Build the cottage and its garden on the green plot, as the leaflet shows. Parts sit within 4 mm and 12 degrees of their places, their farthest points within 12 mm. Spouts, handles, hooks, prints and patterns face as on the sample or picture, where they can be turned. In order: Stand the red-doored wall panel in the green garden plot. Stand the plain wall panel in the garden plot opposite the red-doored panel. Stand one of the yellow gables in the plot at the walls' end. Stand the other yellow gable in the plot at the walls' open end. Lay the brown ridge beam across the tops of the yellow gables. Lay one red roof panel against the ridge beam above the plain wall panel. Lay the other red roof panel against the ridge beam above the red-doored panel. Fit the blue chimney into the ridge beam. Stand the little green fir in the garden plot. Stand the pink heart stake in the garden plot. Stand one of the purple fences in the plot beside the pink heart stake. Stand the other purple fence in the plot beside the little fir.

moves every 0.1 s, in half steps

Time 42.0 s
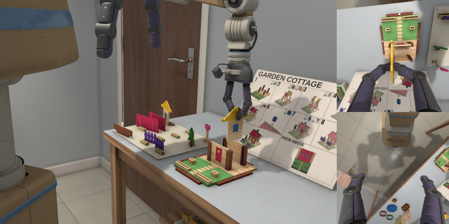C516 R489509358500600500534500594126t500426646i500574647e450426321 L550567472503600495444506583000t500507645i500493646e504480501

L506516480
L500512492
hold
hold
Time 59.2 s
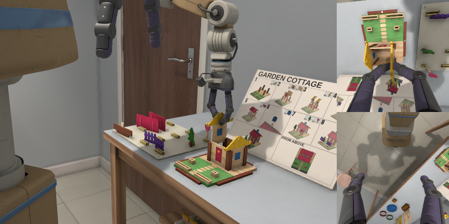C516 R489509358500600500534500594126t500426646i500574647e450426321 L541575486504600495443507582000t500507645i500493646e495482512

L496546499500500500500
L496544499
L496538499
L496530499
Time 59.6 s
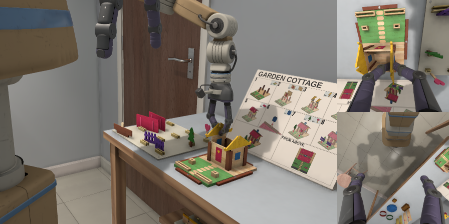C516 R489509358500600500534500594126t500426646i500574647e450426321 L541584486504600495443507582000t500507644i500493646e496486510

L496524499
L496520499
L496514499
hold
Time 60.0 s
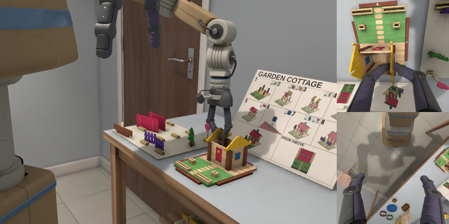C516 R489509358500600500534500594126t500426646i500574647e450426321 L541587486504600495443507582000t500506644i500493646e497487509

hold
Lt500476486
Lt500482490i500530482
L496502499t500494497i500511495
L496498499t500501500i500499500
Lt500503500i500497500
Lt500504500i500497500
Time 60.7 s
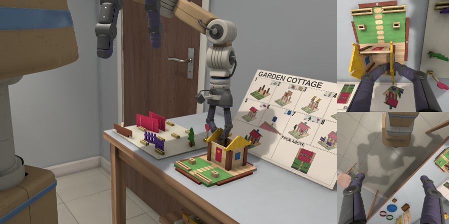C516 R490509358500600500534500594126t500426646i500574647e450426321 L541587487504600495443507582001t500509645i500491646e497487509

hold
Lt500501500i500498500
L497492497t500502500i500497500
L498478498t500502501i500497500
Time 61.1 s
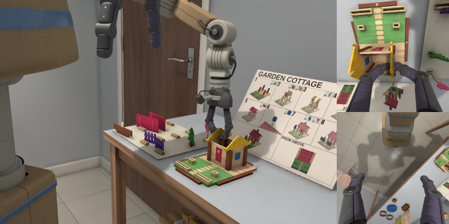C516 R489509358500600500534500594126t500426646i500574647e450426320 L541587486504600495443507582007t500511645i500488646e497487509

L496462499t500503501
L490444502i500498500
L485436505500502500500
L469452515500514500500t500501500
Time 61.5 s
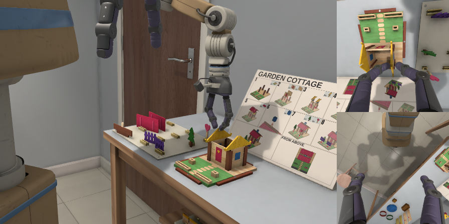C516 R489509358500600500534500594126t500426646i500574647e450426320 L539577487504600495444507582012t500514646i500486646e494482514

L452476525502526500500
L438496535502534502500
L429508539502536502500
L427510541502538500500
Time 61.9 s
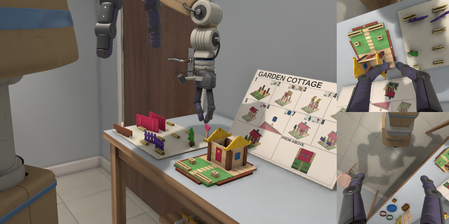C516 R489509358500600500534500594126t500426646i500574647e450426320 L529575493503600495461505592013t500515646i500485646e485479522

L427510541502538500500
L425510542502536502500
L427510539500536502500
L427510539500538500500
